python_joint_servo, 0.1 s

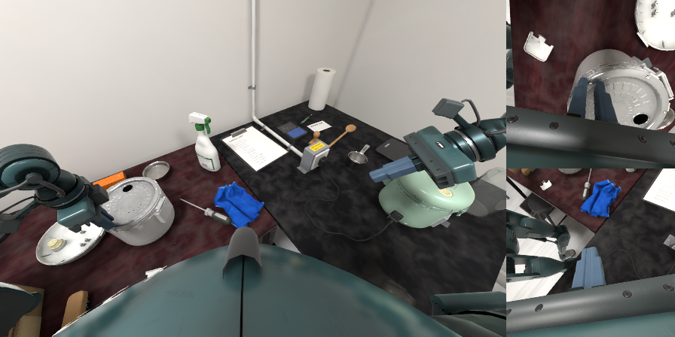R joints 86 97 -84 122 -49 68 -62, 336 -287 296, 11 70 -71, 99 -17 -1, 0. L joints 37 88 -47 129 -98 83 166, 316 361 168, 1 1 -100, 81 58 1, 12. Torso joints 403. Base. Head -2 47. Camera 109 -3 580, 68 -3 -74, -4 -100 0
right.servo_j([1.509, 1.695, -1.460, 2.125, -0.857, 1.195, -1.090])
right.gripper.move(0.000)
left.servo_j([0.639, 1.532, -0.818, 2.248, -1.718, 1.454, 2.906])
left.gripper.move(0.012)
torso.move(0.403)
base.move(0.000, 0.000, 0.000)
head.move(-0.044, 0.827)

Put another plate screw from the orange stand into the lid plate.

right.gripper.move(0.003)
left.servo_j([0.632, 1.534, -0.824, 2.249, -1.726, 1.443, 2.906])
